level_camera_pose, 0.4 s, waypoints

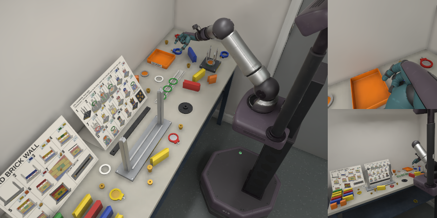R 97 1117 1482, -65 72 -25, -38 -1 93, 42, tips 15 7 124, 15 86 125, 6 43 74, -10 41 66, -21 39 60. Base. Camera 1258, 0 76 65, 100 0 0
R524779621435572475462499593042t500500500i500500500m500500500r500500500l500500500 B500500500

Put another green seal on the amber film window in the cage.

R517785590457572446421498561042m500500499l499500499
